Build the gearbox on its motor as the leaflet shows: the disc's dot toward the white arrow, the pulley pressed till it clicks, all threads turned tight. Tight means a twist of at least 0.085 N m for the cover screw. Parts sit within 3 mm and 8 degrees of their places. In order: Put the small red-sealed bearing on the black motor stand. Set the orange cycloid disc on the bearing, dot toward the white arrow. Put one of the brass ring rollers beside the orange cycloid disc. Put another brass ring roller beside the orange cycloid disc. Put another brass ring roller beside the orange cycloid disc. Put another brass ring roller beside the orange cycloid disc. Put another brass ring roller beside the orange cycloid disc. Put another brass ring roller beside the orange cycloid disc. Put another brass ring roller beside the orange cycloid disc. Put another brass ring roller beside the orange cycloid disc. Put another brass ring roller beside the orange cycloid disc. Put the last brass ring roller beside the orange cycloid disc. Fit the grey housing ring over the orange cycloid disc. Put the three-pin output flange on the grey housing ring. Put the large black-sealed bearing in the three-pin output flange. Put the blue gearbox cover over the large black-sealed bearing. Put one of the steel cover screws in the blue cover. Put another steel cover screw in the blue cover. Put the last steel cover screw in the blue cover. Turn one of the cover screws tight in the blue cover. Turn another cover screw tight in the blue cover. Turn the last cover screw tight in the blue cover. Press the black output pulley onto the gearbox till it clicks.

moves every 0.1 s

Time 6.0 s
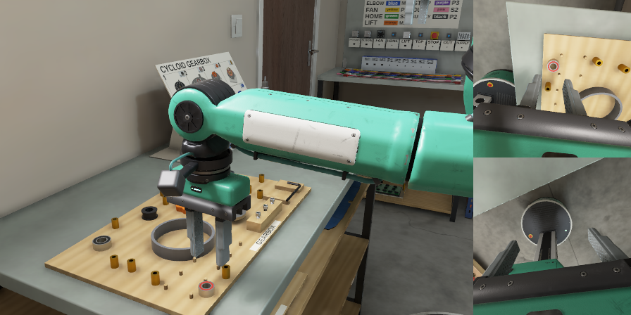C520 R626512556500600500562500578110e698460615 L491587381500600500416500554035e578538348

L499516490
L501510496
L501504499
hold
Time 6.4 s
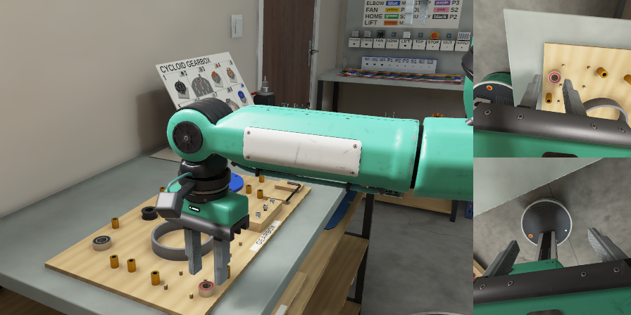C520 R627512556500600500563500578110e698460615 L491592379500600500416500554035e579538347

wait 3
R502499500
R503499500 L502497501
hold
hold
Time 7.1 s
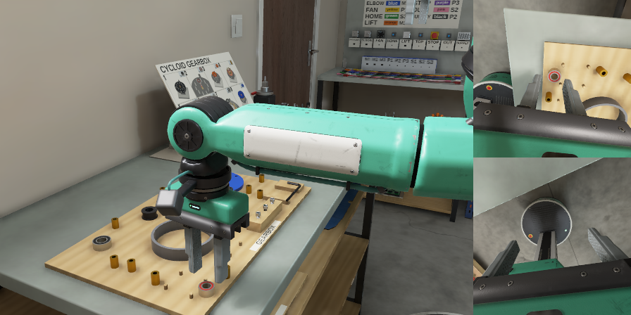C520 R627512556500600500563500578110e699460615 L491591379500600500416500554035e579538347

R502499500
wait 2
L501502501
L500506501
L500511501e496502502
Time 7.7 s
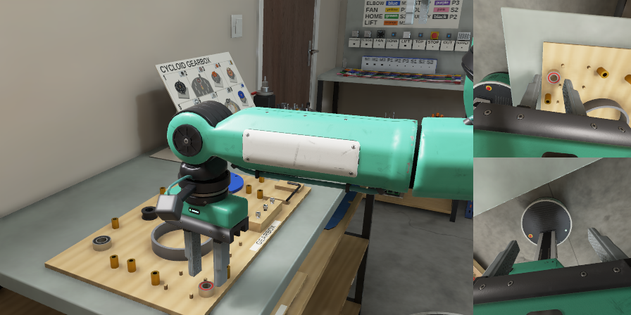C520 R627512556500600500563500578110e699460615 L491593380500600500416500554035e579537348

L500515501
L500513501
L501508501
L501503500
